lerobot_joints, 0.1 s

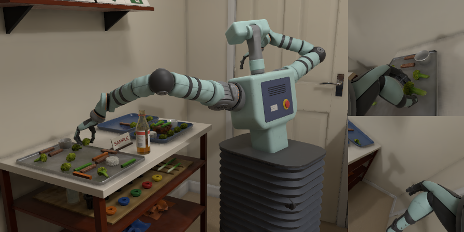R joints 97 124 -49 131 -99 94 -168, 354 -339 277, 0 0 -100, 100 0 0, 81, tips 13 -10 103, 18 89 104, 3 90 105. L joints 67 113 -81 91 87 -49 94, 452 658 54, 19 -10 -98, -44 -90 0, 31, tips 13 -17 104, 20 -61 105, 6 -60 105. Torso joints 197. Base. Camera -819 1306 508, 72 -65 -25, -67 -74 -2
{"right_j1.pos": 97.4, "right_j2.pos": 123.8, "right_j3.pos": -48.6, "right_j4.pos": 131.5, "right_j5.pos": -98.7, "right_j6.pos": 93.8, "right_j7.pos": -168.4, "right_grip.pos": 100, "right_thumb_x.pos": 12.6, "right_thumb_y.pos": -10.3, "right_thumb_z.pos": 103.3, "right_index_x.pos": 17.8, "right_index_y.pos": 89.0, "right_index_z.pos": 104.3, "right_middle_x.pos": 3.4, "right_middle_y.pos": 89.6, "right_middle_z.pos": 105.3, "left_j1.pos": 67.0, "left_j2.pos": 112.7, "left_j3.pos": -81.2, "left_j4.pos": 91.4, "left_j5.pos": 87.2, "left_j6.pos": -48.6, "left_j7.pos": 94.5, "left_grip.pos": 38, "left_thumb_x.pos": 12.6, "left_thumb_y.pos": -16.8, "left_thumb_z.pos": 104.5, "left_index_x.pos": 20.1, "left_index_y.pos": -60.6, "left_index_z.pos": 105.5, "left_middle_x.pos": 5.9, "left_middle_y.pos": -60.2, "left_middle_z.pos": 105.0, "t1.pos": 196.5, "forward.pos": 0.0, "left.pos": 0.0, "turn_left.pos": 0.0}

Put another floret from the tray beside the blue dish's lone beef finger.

{"right_j1.pos": 97.4, "right_j2.pos": 123.7, "right_j3.pos": -48.6, "right_j4.pos": 131.4, "right_j5.pos": -98.8, "right_j6.pos": 93.7, "right_j7.pos": -168.3, "right_grip.pos": 100, "right_thumb_x.pos": 12.6, "right_thumb_y.pos": -10.3, "right_thumb_z.pos": 103.3, "right_index_x.pos": 17.8, "right_index_y.pos": 89.0, "right_index_z.pos": 104.3, "right_middle_x.pos": 3.4, "right_middle_y.pos": 89.6, "right_middle_z.pos": 105.3, "left_j1.pos": 71.1, "left_j2.pos": 110.3, "left_j3.pos": -75.7, "left_j4.pos": 92.5, "left_j5.pos": 89.9, "left_j6.pos": -60.6, "left_j7.pos": 98.5, "left_grip.pos": 20, "left_thumb_x.pos": 12.8, "left_thumb_y.pos": -22.7, "left_thumb_z.pos": 103.4, "left_index_x.pos": 20.0, "left_index_y.pos": -57.1, "left_index_z.pos": 104.5, "left_middle_x.pos": 5.8, "left_middle_y.pos": -57.8, "left_middle_z.pos": 104.3, "t1.pos": 196.5, "forward.pos": 0.1, "left.pos": -0.1, "turn_left.pos": 0.0}
